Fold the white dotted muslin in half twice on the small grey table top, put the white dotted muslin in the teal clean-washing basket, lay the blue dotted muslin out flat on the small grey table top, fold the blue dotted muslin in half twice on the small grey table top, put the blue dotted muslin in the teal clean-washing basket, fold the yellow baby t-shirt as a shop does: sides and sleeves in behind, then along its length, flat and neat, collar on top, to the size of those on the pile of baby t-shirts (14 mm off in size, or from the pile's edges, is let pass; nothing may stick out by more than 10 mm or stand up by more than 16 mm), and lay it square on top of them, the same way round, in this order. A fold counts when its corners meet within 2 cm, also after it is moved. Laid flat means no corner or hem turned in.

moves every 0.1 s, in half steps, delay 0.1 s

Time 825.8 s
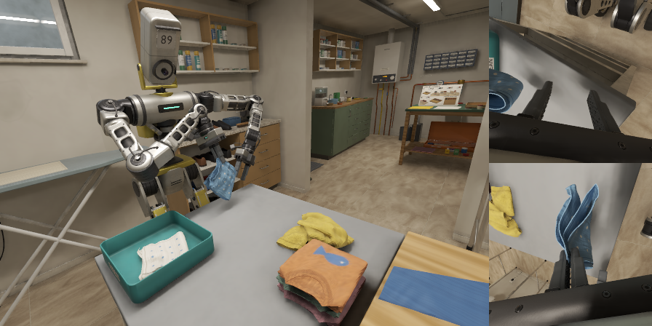C518 R475565460533593482420538546004e415548422 L487601498465582454549558565055e513522587

R487462435504522508500e484446453
R479470431504522508500e472454453
R473476431504522506500e462454452
R471478431502520504500e456452452
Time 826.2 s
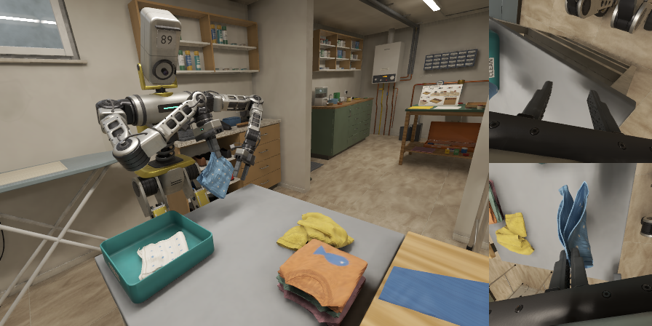C518 R471558447525595480425532558004e409537412 L487601498465582454549558565055e513522587

R469480431502520504500e450444452
R469484429502520504500e446444456
R467486429504520504500e436448459
R465490429504520502500e439452469
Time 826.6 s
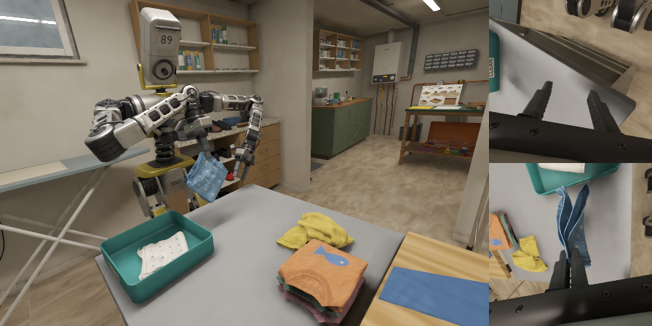C518 R464554432520596478434529569004e397526403 L487601498465582454549558565055e513522587

R465494429502520502500e437454473
R465498429502520502500e439458479
R465498429502520502500e441474485 Le502496498
R465498429502518502500e443490488
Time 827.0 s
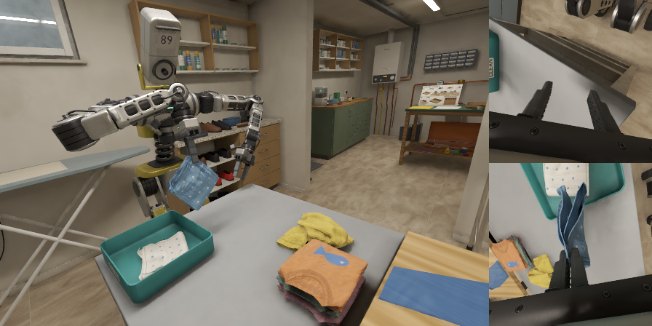C518 R456553417515596478445527579004e384518398 L487601498465582454549558565055e513522587

R465500431502518502500
R463500432502518502500
R463500432500518502500
R463500430500518500500
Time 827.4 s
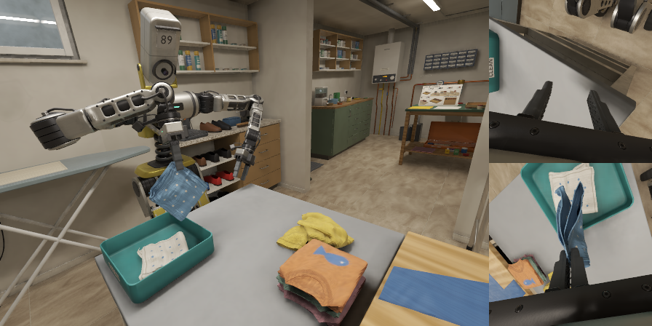C518 R448553402511597478455525586004e373518397 L487601498465582454549558565055e513522586

R465500429500516500500
R465500431500516500500
R469506433500516500500
R471512437500516500500
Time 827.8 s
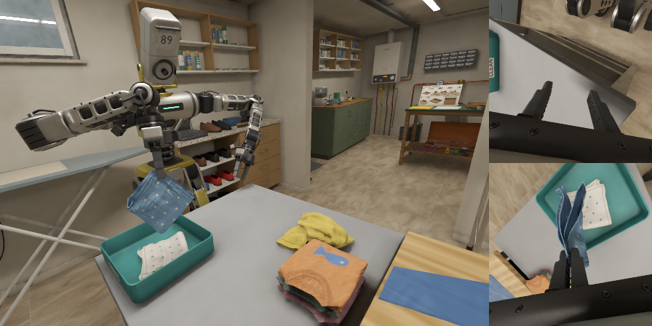C518 R441553387509597477466525591004e365518397 L487601498465582454549558565055e513522586

R478516451500514500500
R486516465500510500500
R493512482
R498504494
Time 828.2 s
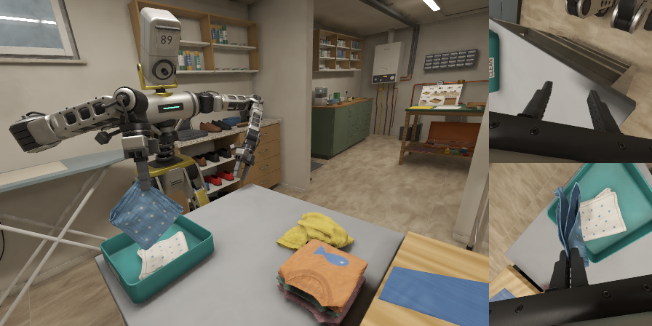C518 R436556378506597477474524593004e363519397 L487601498465582454549558565055e513522586

hold
hold
hold
hold
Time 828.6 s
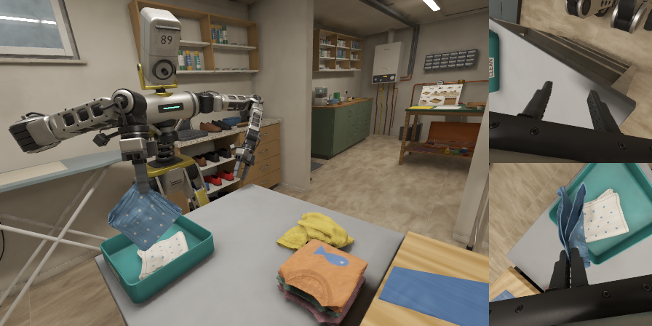C518 R436557377506597476474524593004e363519397 L487601498465582454549558565055e513522586

hold
hold
hold
hold
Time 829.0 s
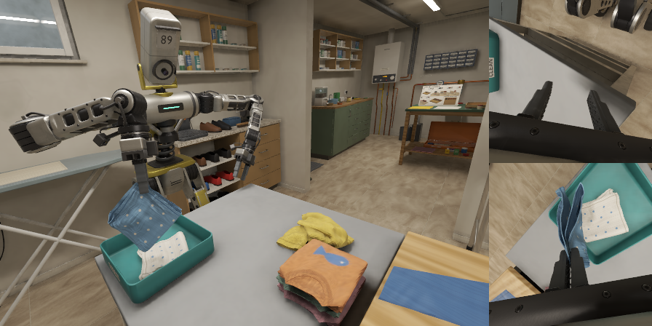C518 R436557377506597476474524593004e363519397 L487601498465582454549558565055e513522586

hold
R504508498
R508518494
R512528489
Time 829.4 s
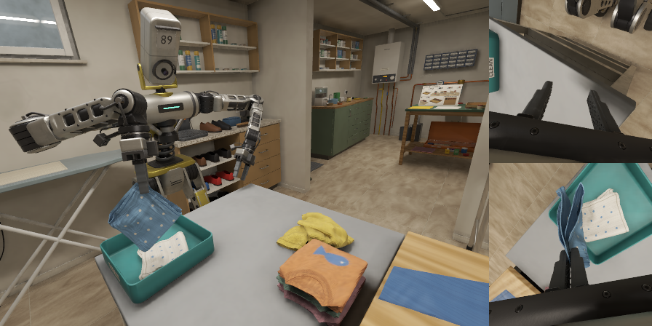C518 R437558377506597476473524593004e363519397 L487601498465582454549558565055e513522586

R513534487
R512540489500502500500
R508542492
R504544498500504500500e498510502
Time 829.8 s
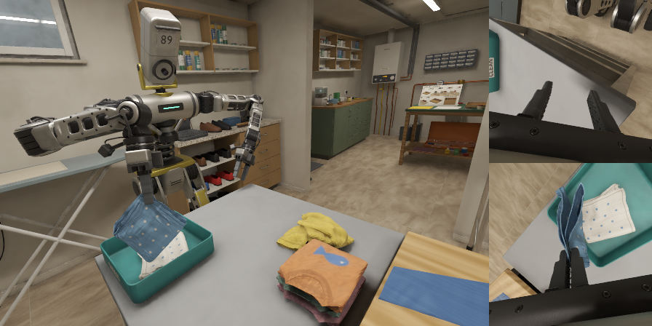C518 R440567375506597477474524593004e365523397 L487601498465582454549558565055e513522586

R500542506498504498500e492510502
R495534518496506498500e486510503
R487524531496506498500
R488518537496506498500
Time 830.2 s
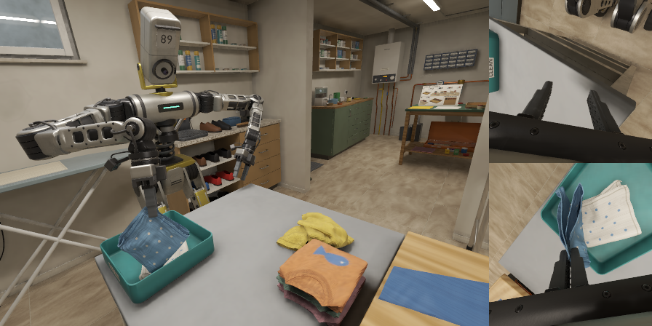C518 R439574377506596474477526594004e363525398 L487601498465582454549558565055e513521586

R486518539496506500500
R486520537496504500500
R488524537496502498500
R489526534494500498500
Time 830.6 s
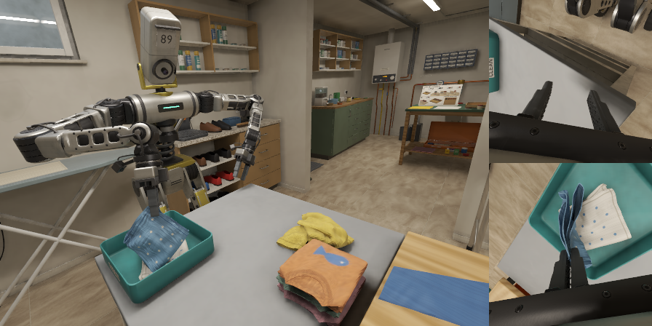C518 R436578385506595471480530593004e360527399 L487601498465582454549558565055e513521586

R489528530494500498500
R489530530494500498500
R489532530494500498500
R491532528494500498500
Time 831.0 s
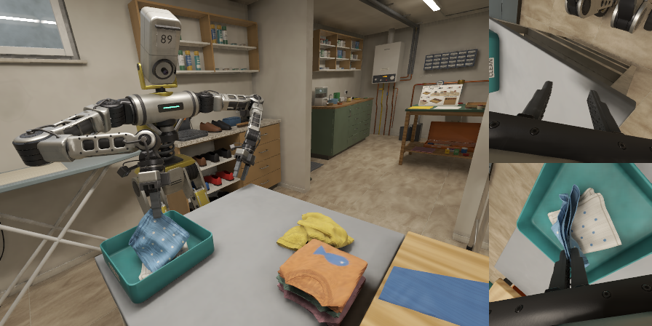C518 R434585393507594466481535592004e358529399 L487601498465582454549558565055e513521586

R491532526494500498500
R491534526494500498500
R493536524492500498500
R493538522492500498500
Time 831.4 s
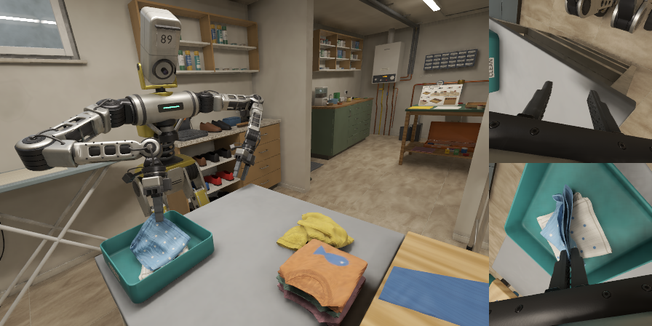C518 R432592399509592461481540590004e358533400 L487601498465582454549558565055e513521586

R493538520494502498500
R493538520494500498500e506512502
R493538520494500498500e508516504
R495536518494500498500
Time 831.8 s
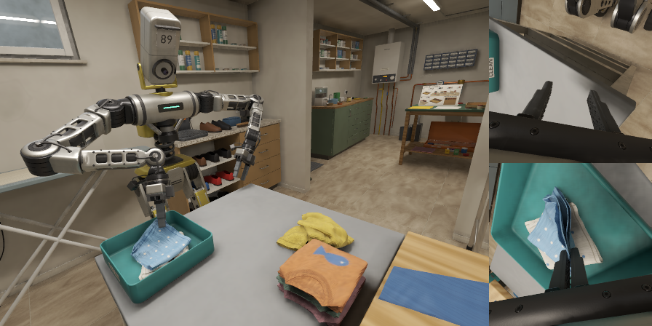C518 R430600402509590457481544588004e359537401 L487601498465582454549558565055e513522586

R495536516494500500500
R497530512496500500500
R498522508
R500512504
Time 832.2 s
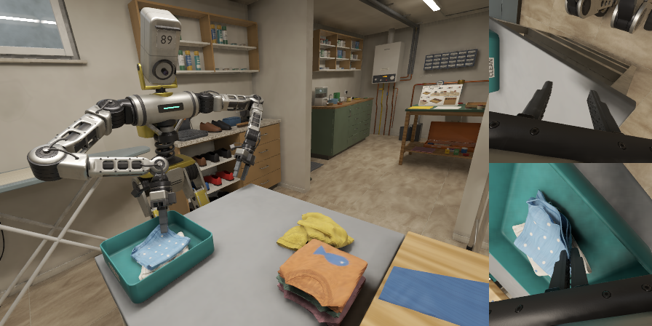C518 R430607406510588454481547586004e360541403 L487601498465582454549558565055e513522586

hold
hold
hold
R498504504
R498506508498500500510
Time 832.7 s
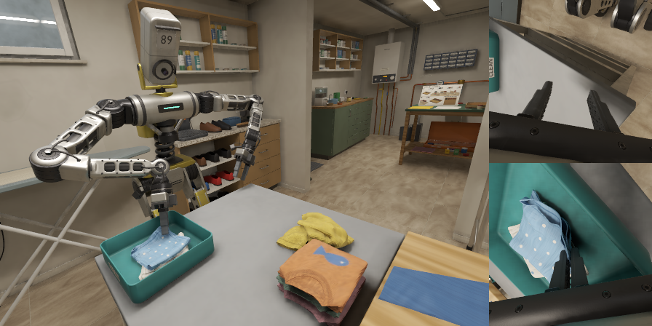C518 R430608406510588454481547586004e361541403 L487601498465582454549558565055e513522586

R498504508498500500505
hold
R500498500500500500507
R500496502
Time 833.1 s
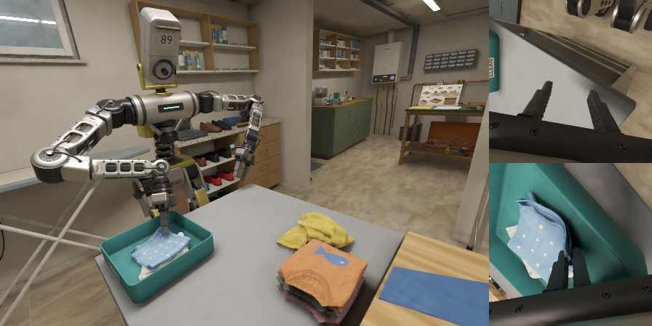C518 R429608407509588454481547586009e361542403 L487601498465582454549558565055e513522586

R498496506
R497496512
R495492520502500500500
R495488526504500500500
